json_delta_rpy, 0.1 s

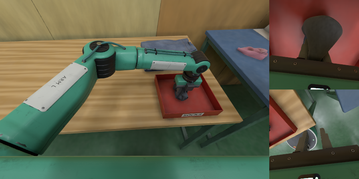R 417 -558 1012, 0 9 -100, -31 -95 -8, 30. L 504 -252 820, 1 1 -100, 3 -100 -1, 24. Base. Head 0 52. Camera 129 -4 1335, 61 0 -79, 0 -100 0

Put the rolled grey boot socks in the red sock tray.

{"left": {"position": {"x": 0.0, "y": 0.0, "z": -0.3}, "grip": 0.58}}
